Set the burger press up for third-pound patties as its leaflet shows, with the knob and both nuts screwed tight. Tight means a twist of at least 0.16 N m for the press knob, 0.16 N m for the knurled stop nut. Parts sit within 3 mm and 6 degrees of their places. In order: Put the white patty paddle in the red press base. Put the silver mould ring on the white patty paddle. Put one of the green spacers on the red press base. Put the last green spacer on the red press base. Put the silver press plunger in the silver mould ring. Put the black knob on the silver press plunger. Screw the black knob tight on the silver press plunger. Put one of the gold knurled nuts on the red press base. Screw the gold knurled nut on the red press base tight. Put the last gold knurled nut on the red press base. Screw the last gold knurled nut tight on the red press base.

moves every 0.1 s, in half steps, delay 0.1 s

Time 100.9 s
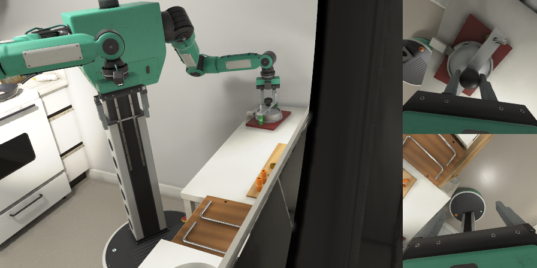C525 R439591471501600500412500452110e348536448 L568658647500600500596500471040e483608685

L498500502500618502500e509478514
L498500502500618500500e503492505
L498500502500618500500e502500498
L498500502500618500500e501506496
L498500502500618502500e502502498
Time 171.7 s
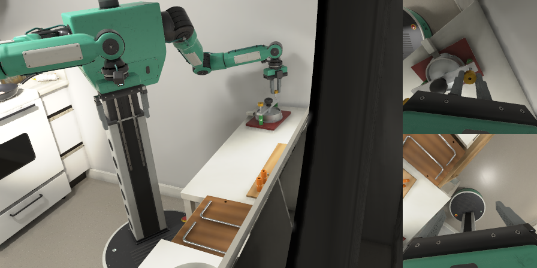C525 R439591471500600500412500452110e348536448 L580651665500600500598500521025e490607685

L496498501500616502500e506466522
L496498501500616502500e504480511
L496498501500616502500e503490505
L496498501500616502500e502502498
L496498501502616502500e502502498
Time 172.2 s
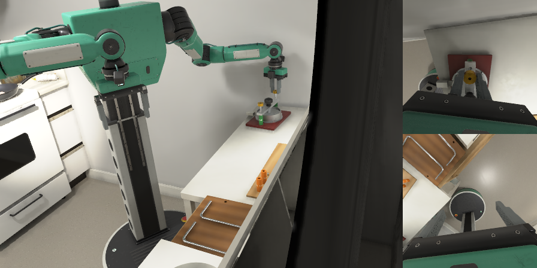C525 R439591470500600500412500452110e348536448 L580651665501600500564499423025e490599690

L496498501502616502500e504498501
L496498501502614502500e502502498
L496498501502616502500e503504497
L496498501502616502500e502496500
L496498501502614500500e502500500
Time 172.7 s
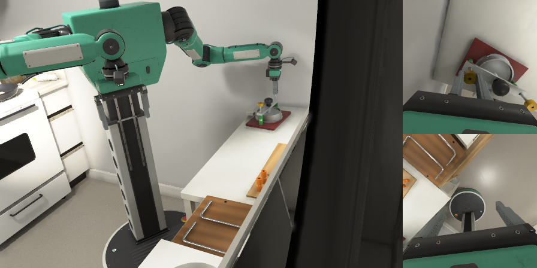C525 R439591471500600500412500452110e348536448 L580651665501600499461500408025e490600690

L496498501502616500500e503496503
L495498503502614502500e503492505
L495498503502586500500
L495498503502538500500
hold
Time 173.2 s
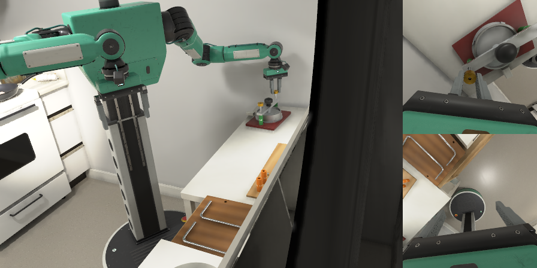C525 R439591470500600500412500452110e348536448 L580651665501600499401501483025e490598691

hold
L496498501500500500515
L496498501500500500511
hold
hold
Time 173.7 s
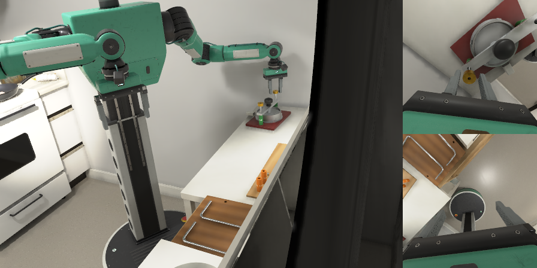C525 R439591471500600500412500452110e348536448 L580651665501600499401501488036e490597691

L500498502500488500500
L500498502500446500500
L498498502500406500500
L498498500500388500500e496558460
L498498500502384500500
